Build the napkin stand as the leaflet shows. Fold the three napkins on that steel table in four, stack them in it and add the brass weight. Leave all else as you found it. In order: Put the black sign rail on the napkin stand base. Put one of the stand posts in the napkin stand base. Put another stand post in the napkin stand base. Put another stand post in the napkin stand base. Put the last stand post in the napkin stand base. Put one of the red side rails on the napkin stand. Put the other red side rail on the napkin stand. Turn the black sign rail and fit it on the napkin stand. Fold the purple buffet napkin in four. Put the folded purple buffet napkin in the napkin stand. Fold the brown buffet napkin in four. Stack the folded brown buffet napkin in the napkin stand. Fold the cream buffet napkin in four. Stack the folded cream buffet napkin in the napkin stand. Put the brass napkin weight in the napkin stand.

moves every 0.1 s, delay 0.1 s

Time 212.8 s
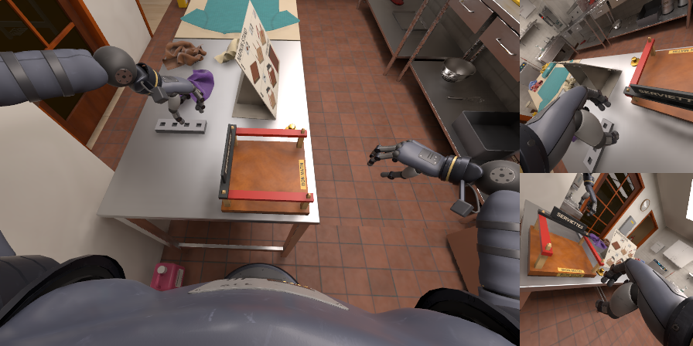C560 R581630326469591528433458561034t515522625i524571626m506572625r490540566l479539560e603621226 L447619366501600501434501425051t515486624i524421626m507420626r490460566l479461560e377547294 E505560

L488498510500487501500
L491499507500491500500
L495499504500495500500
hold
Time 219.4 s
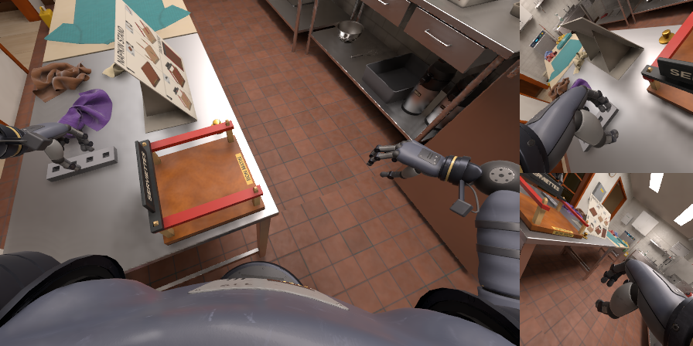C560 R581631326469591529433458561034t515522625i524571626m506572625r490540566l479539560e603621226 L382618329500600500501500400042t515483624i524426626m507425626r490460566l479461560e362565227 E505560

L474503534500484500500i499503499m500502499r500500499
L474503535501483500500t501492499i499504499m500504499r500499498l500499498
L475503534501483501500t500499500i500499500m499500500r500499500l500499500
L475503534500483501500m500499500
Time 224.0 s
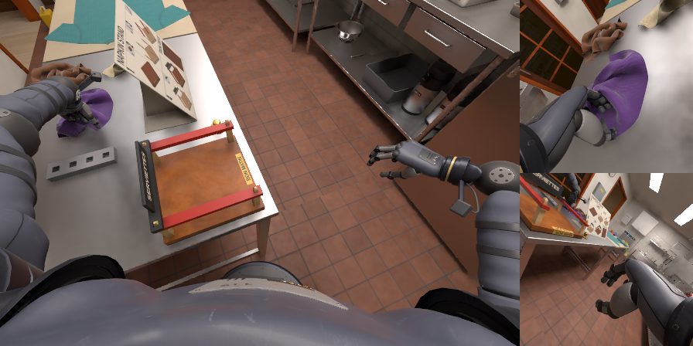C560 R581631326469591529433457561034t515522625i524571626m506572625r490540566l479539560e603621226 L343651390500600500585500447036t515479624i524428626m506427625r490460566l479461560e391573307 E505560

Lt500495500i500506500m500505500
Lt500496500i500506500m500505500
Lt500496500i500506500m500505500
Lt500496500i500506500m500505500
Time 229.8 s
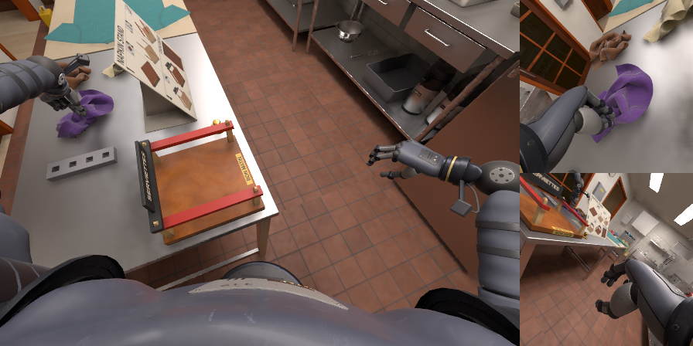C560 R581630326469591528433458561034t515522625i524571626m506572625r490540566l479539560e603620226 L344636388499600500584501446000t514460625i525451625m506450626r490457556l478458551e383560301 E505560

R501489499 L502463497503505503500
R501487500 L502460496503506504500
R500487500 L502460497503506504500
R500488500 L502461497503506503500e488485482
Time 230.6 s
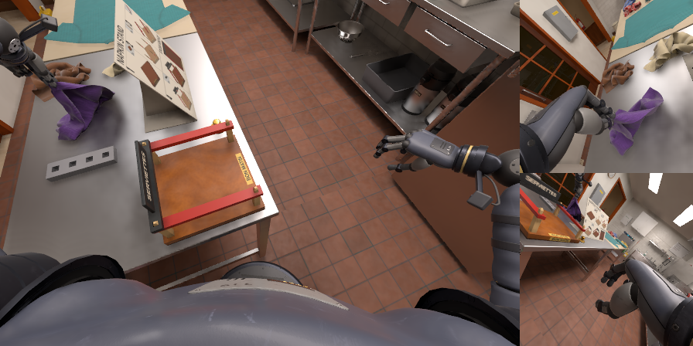C560 R581620326469591529433458561034t515522625i524571626m506572625r490540566l479539560e607618228 L345604387489599510573515434000t514460625i524451625m506450626r490457556l478458551e371546285 E505560

R500488500 L504461494506507505500
R500489500 L504462493507507505500
R500489500 L506462493507508505500
R501489500 L506461492507508505500
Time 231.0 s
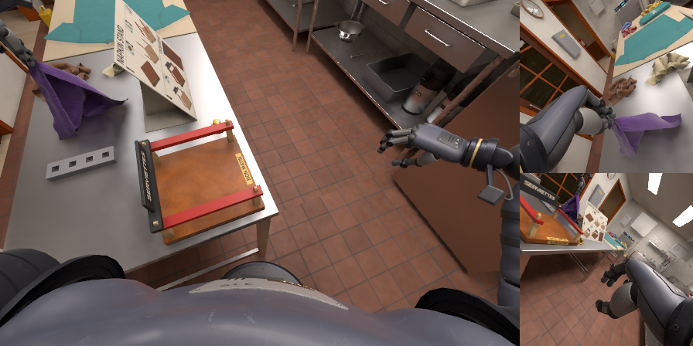C560 R581615326469591529433458561034t515522625i524571626m506572625r490540566l479539560e609616230 L346587385484597519565525428000t514460625i524451625m506450626r490457556l478458551e367545276 E505560

R501489500 L506461492508508505500
R500489499 L506462492508508505500
R499489499 L506462492507508505500
R500489500 L505462492507508505500
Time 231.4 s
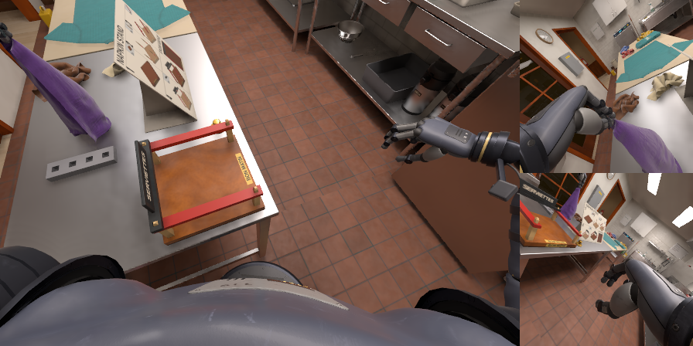C560 R581611326469591529433458561034t515522625i524571626m506572625r490540566l479539560e611615231 L349572382480593531555537425000t514460625i524451625m506450626r490457556l478458551e363547268 E505560

R500490500 L505462493507508505500
R500490500 L506462493508508505500
R500489500 L506463492508508505500
R500491500 L504470493506506504500
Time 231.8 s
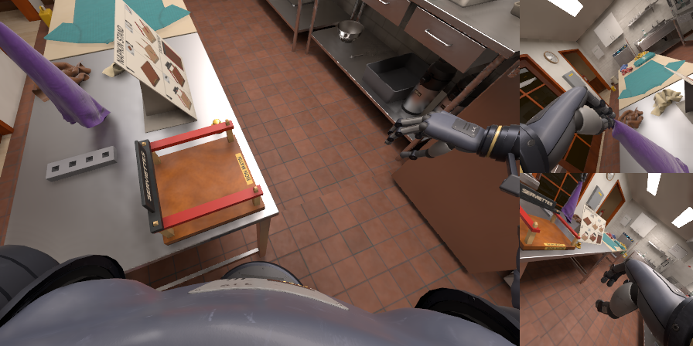C560 R581606326469591529433458561034t515522625i524571626m506572625r490540566l479539560e613613232 L351553379477586545541551424000t514460625i524451625m506450626r490457556l478458551e362549262 E505560

R500494500 L503478496504504503500
L502489499
L501497500501501501500
R500500500
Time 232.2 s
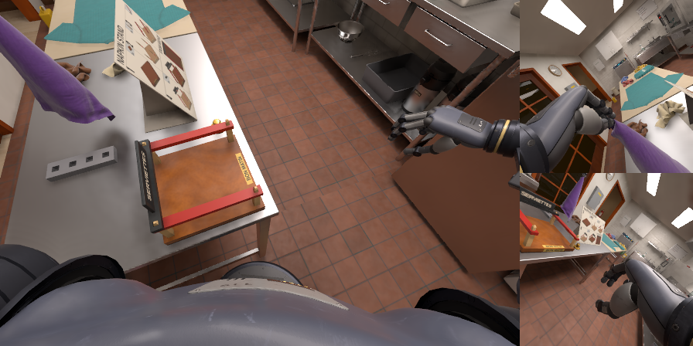C560 R581603326469591529433458561034t515522625i524571626m506572625r490540566l479539560e614612234 L353543377477582552533557425000t514460625i524451625m506450626r490457556l478458551e361549260 E505560

hold
hold
hold
hold
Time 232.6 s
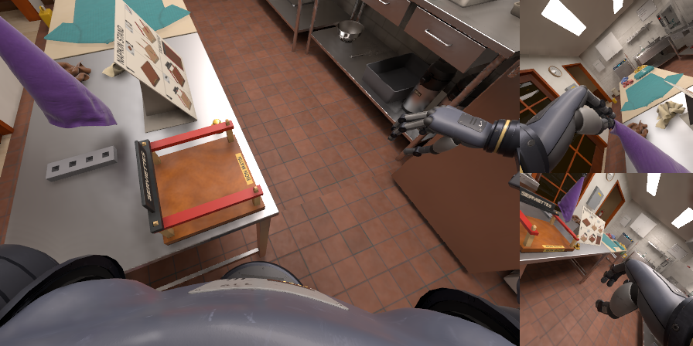C560 R581603326469591529433458561034t515522625i524571626m506572625r490540566l479539560e614612234 L353543377476582553533558425000t514460625i524451625m506450626r490457556l478458551e361550260 E505560

hold
R500498500 L500498500e501496499
R500492500e499492501 L500491500e500489499
R500484500e499485501 L500483499e500482500
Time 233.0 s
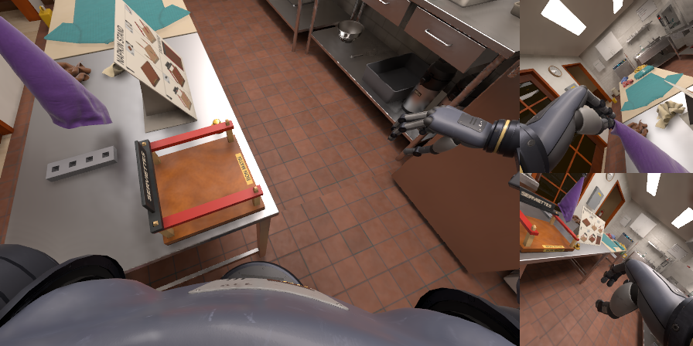C560 R581603326469591529433458561034t515522625i524571626m506572625r490540566l479539560e614612233 L353543377476582553533558425000t514460625i524451625m506450626r490457556l478458551e361549260 E505560

R501477500e500479502 L500477499e500479501
R501473499e502476502 L500473499e500477502
R500475499e502477501 L500476500e500477501
R500479500e500479500 L500479500e500479500
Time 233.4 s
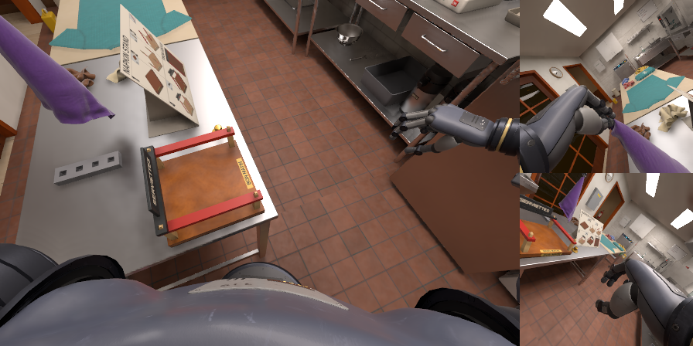C560 R581602326469591529433458561034t515522625i524571626m506572625r490540566l479539560e614612234 L353541377477582553533558425000t514460625i524451625m506450626r490457556l478458551e361549260 E505560

R500480500e500479500 L500479500e500479500
R500481500e499480500 L500481500e500480500
R500487500e497483498 L500486500e500483498
hold
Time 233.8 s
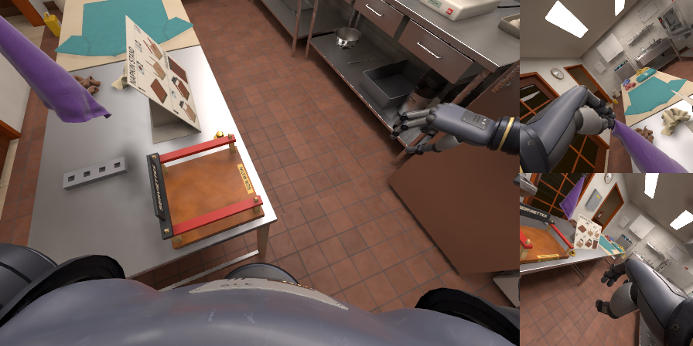C560 R581601326469591529433458561034t515522625i524571626m506572625r490540566l479539560e614610234 L352541377476582553533558425000t514460625i524451625m506450626r490457556l478458551e361547260 E505560

hold
hold
hold
L501499500
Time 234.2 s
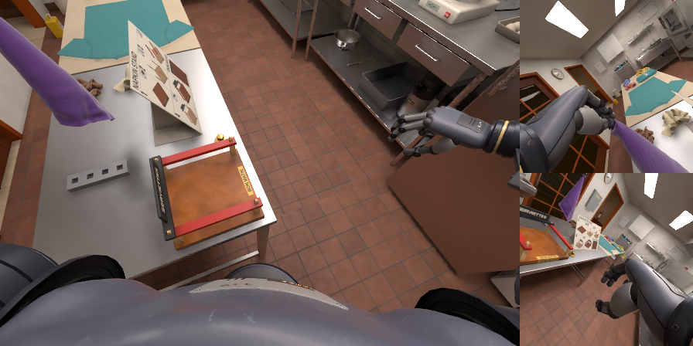C560 R581603326469591528433458561034t515522625i524571626m506572625r490540566l479539560e613612234 L352543377477582553533558425000t514460625i524451625m506450626r490457556l478458551e361549260 E505560

hold
hold
hold
hold
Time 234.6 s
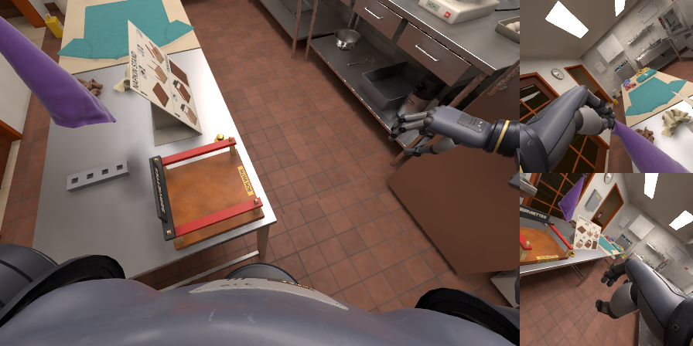C560 R581603326469591529433458561034t515522625i524571626m506572625r490540566l479539560e613612234 L353543377477582553533558425000t514460625i524451625m506450626r490457556l478458551e361549260 E505560

E512488
E537461
E567428
E590403
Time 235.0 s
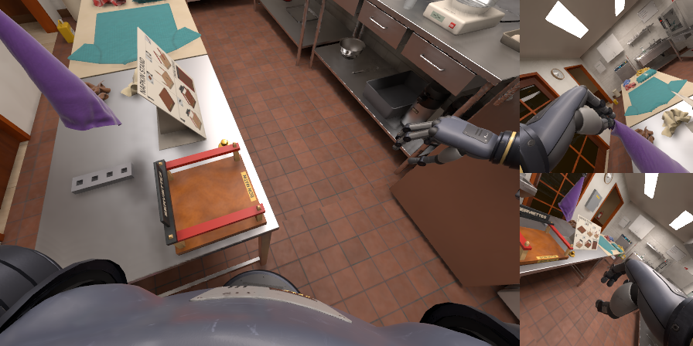C557 R586604321470591530436458564034t515522625i524571626m506572625r490540566l479539560e613613227 L360544384479582554529558424000t514460625i524451625m506450626r490457556l478458551e363550266 E508557

E596397
E583412
E553443
hold
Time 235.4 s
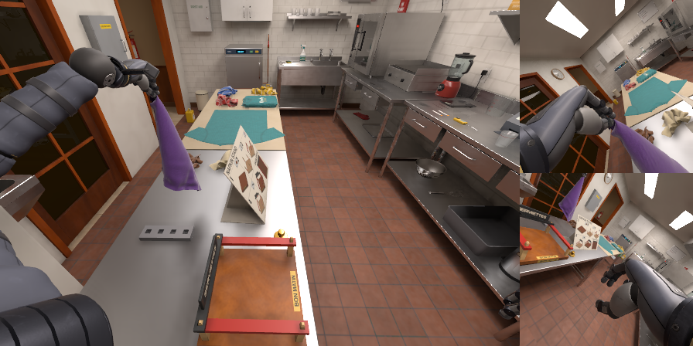C534 R612611279484591539465458584034t515522625i524571626m506572625r490540566l479539560e602620182 L427551422501582558498558418000t514460625i524451625m506450626r490457556l478458551e385557312 E530534

hold
hold
hold
hold
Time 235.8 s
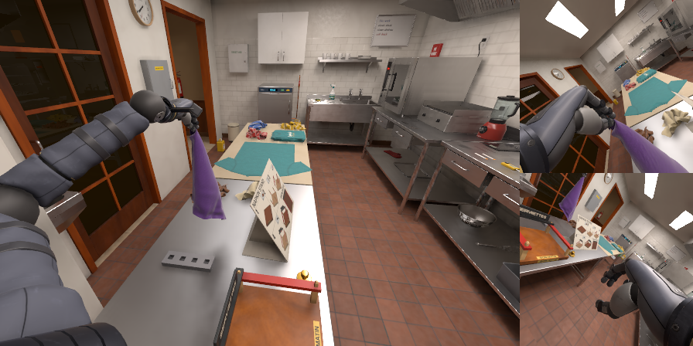C528 R616613268487591540473458586034t515522625i524571626m506572625r490540566l479539560e597622172 L444553428506582557491558419000t514460625i524451625m506450626r490457556l478458551e393559322 E535528

hold
hold
hold
hold
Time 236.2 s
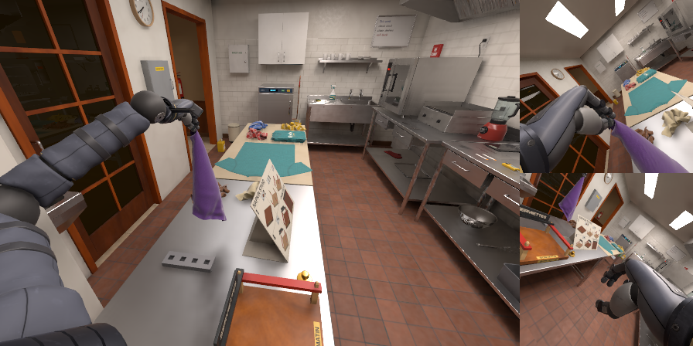C528 R616613268487591541473458586034t515522625i524571626m506572625r490540566l479539560e597622172 L444553428506582557491558419000t514460625i524451625m506450626r490457556l478458551e393559322 E535528

hold
hold
hold
hold
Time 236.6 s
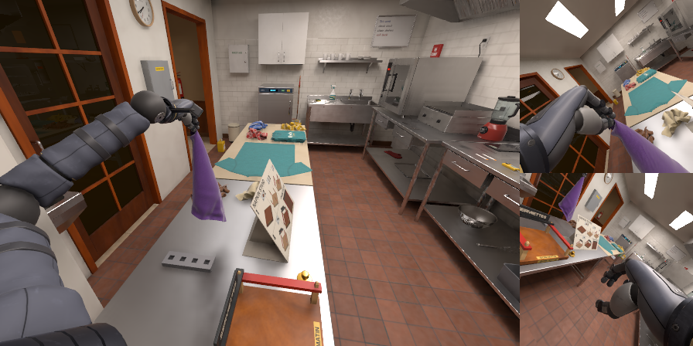C528 R616613268487591541473458586034t515522625i524571626m506572625r490540566l479539560e597622172 L444553428506582557491558419000t514460625i524451625m506450626r490457556l478458551e393559322 E535528

hold
hold
hold
hold
L498500492500501500500
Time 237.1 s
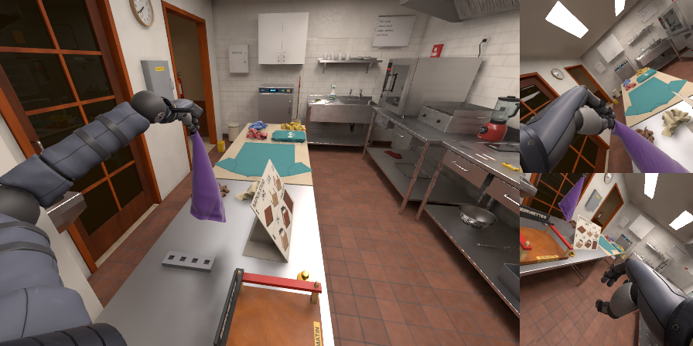C528 R616613268487591541473458586034t515522625i524571626m506572625r490540566l479539560e597622172 L444553428506582557491558419000t514460625i524451625m506450626r490457556l478458551e393559322 E535528

L496500483500502500500
L494500474500503500500
L493501467500504500500
L493502464499504500500
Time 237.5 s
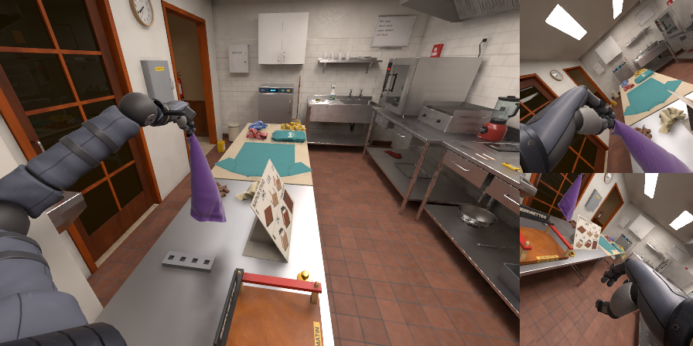C528 R616613268487591540473458586034t515522625i524571626m506572625r490540566l479539560e597622172 L443553419508582557488558419000t514460625i524451625m506450626r490457556l478458551e390563318 E535528

L493502464499505500500
R500500500 L493501465500505500500
L493501465500504500500e493524483
L493502465499504499500
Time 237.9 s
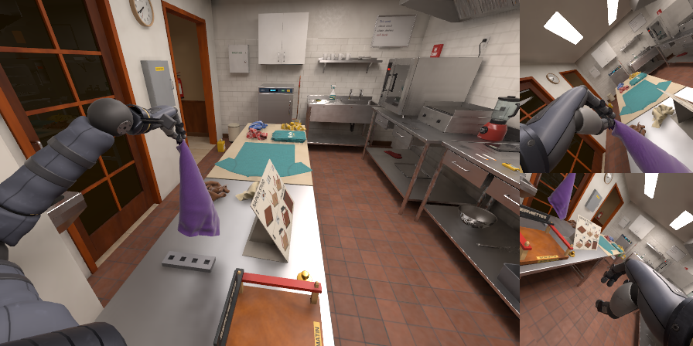C528 R616613268487591540473458586034t515522625i524571626m506572625r490540566l479539560e597622172 L439554404512582557483558420000t514460625i524451625m506450626r490457556l478458551e384573310 E535528

L493502465499505499500
L492502465499505500500
L492501464499504500500
L493501464500504500500e499521483
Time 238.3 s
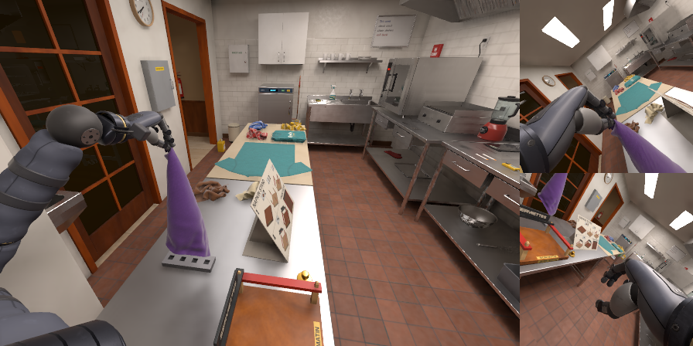C528 R616613268487591540473458586034t515522625i524571626m506572625r490540566l479539560e598622172 L436555388516582555478558421000t514460625i524451625m506450626r490457556l478458551e382583302 E535528

L494501466500504500500e501521486
L495501473499504500500e501516489
L496501481499503500500e501510493
L498501490
